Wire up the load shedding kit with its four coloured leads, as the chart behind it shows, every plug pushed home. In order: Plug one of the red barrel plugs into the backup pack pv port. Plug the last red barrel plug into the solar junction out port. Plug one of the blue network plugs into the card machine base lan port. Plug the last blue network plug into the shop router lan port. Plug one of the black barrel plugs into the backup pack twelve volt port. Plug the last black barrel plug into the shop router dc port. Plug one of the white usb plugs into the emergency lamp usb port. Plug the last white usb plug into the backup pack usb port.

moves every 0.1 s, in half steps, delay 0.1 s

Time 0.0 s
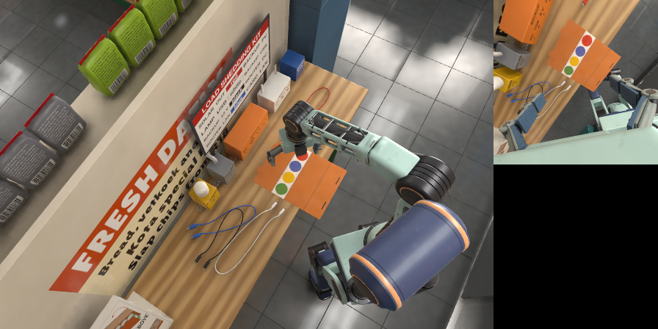C569 R518794367500600500596500527138e579696311

hold
B501499503
B503497512
B507494524
B511491536
B514489546
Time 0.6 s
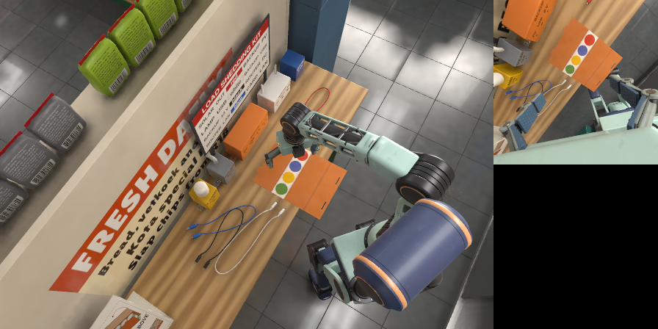C569 R515794365500600500595500532138e580696312

B517487556
B519485565
B521483570
B522482573
B523482577
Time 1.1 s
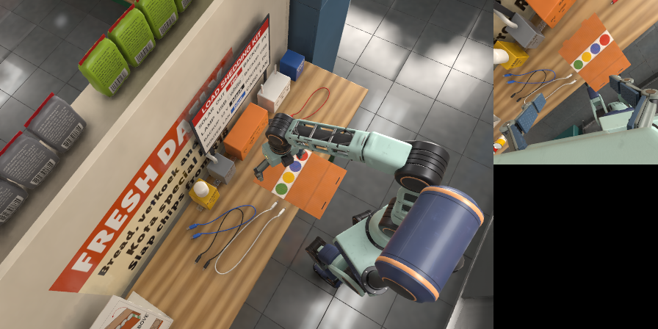C569 R504794357500600500585500553138e579696319

B524482578
B524482577
B522483573
B520484569
B518486561
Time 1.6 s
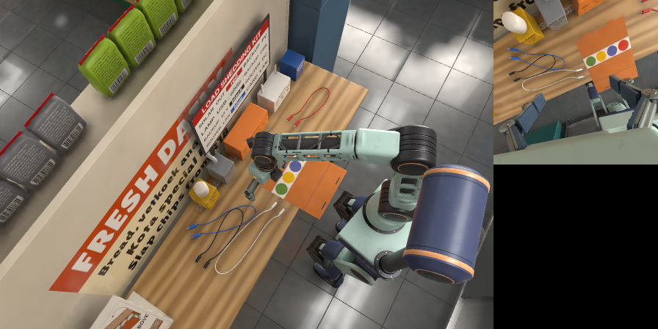C569 R494794344500600500567500575138e577696329

B516488553
B513490543
B510492532
B506494521
B502498509
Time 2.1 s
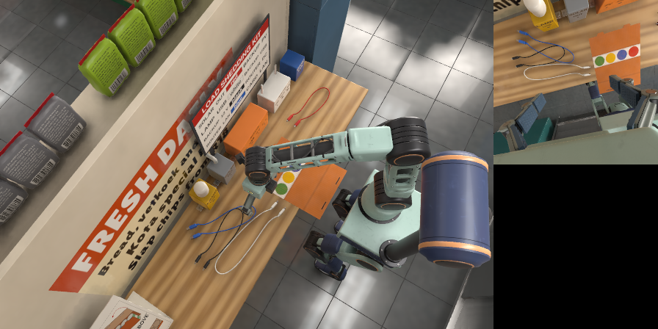C569 R489794335500600500553500585138e573696335

hold
hold
hold
hold
hold
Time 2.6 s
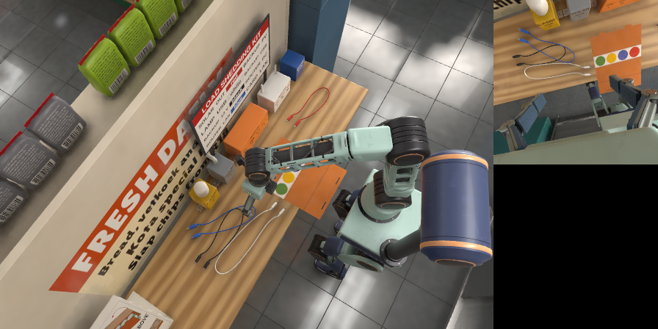C569 R489794335500600500552500585138e573696335

R503502514500498500460
R510508533500494500460
R516516559500486500460
R522522576500476500460
R525530588500470500460
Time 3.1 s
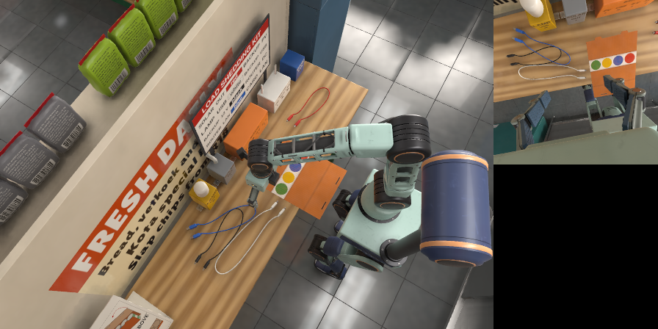C569 R492796344500600500546500589114e574695336

R528536592500466500460
R526538590502464500460
R526540592502464500460
R526544592502464500473
R524544590502464500500
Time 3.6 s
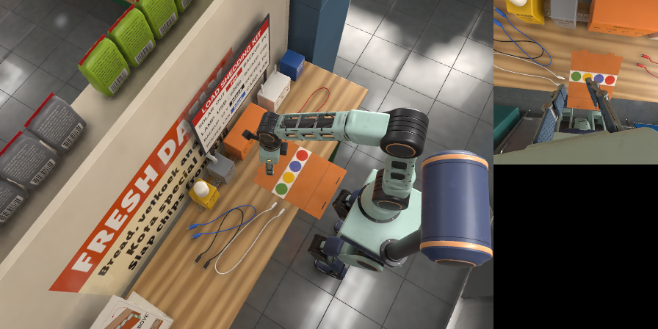C569 R499806368500600499515501599041e573696340

R526544590502464500500
R526544590502464500500
R526548590502464502500
R526548590500464502500
R525548588500464500500
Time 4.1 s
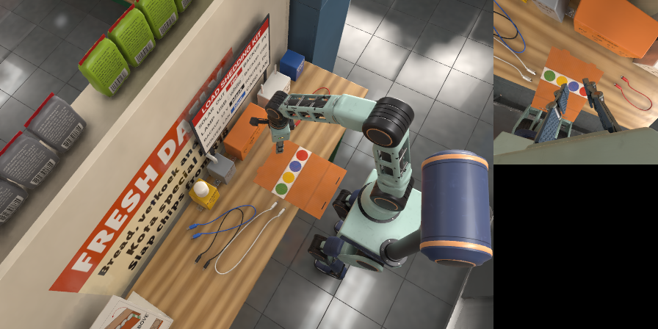C569 R506819392500600500481500598036e566699348

R525550588502464500500
R523550588502464500500
R525552588502464500500
R523552588502464502500
R523554584502464502500
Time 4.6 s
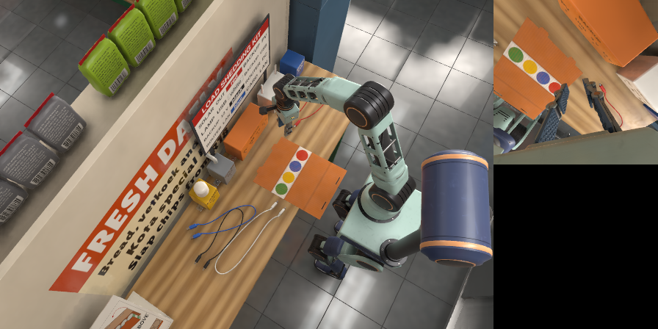C569 R514834418500600499447501585036e557707368

R523556584502464500500
R523556580502466500500
R520554570502474502500
R519548560502482502500
R512536541502490500500
